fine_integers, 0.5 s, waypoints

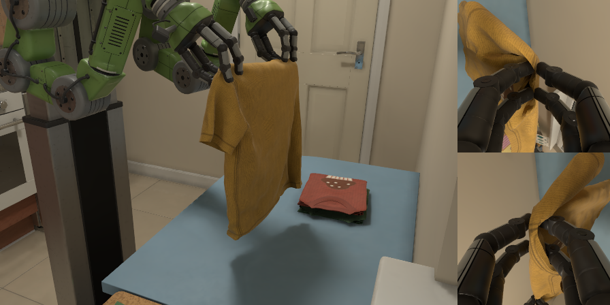R 509 -119 430, 66 20 -73, -74 0 -67, 0, tips 19 -5 148, 18 8 149, -18 6 148, -18 -10 148. L 509 118 430, 66 -20 -73, 74 0 67, 0, tips 18 9 148, 18 -7 148, -18 -6 147, -18 6 148. Base. Camera 930 -765 574, -51 78 -36, 84 55 0
50860,-11914,43027,-17914,16577,-4847,0,1897,-518,14772,1842,800,14869,-1842,612,14831,-1842,-961,14842,50939,11752,42981,17918,16616,4847,0,1769,864,14752,1842,-659,14795,-1842,-597,14735,-1842,630,14802,0,0,0

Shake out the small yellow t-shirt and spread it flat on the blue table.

55027,-12639,46721,-17919,16587,-4847,0,1829,2493,12853,1842,-3502,11774,-1842,-3466,11764,-1842,3201,11885,55024,11325,46672,17982,16531,4808,11,1846,-2056,12985,1842,3338,11915,-1842,3339,11855,-1842,-3506,11864,4,-20,0
